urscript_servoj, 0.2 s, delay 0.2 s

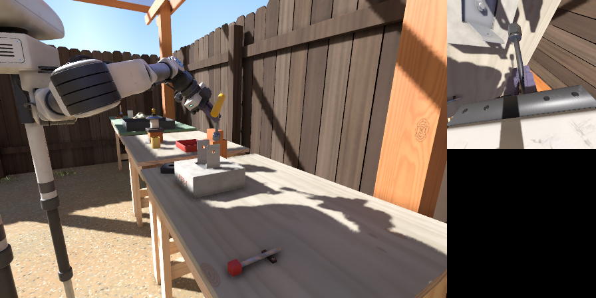R joints 68 95 -72 131 -112 76 -69, 738 11 280, 70 9 -71, 46 70 54, 11. Torso joints 623. Base. Camera 518 -798 358, 28 93 -23, 96 -29 1
servoj([1.1799, 1.6650, -1.2561, 2.2925, -1.9578, 1.3285, -1.2128])
rq_move(229)
set_torso([0.623])
set_base([0.000, 0.000, 0.0000])

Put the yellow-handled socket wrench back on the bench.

servoj([1.2457, 1.4686, -1.2185, 2.2281, -1.9983, 1.3603, -0.6955])
rq_move(254)
